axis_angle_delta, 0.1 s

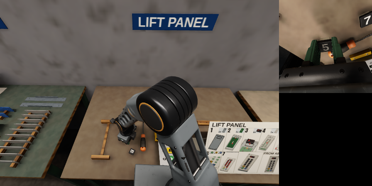R 316 249 81, 0 0 -100, 92 -39 0, 29. Base. Camera 21 171 758, 70 3 -72, 4 -100 0

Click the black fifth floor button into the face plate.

position: 1.4 -4.6 0.0; rotation: 0.00 0.00 -1.00 10.3; gripper: 0.0
base: 0.0 0.0 0.0
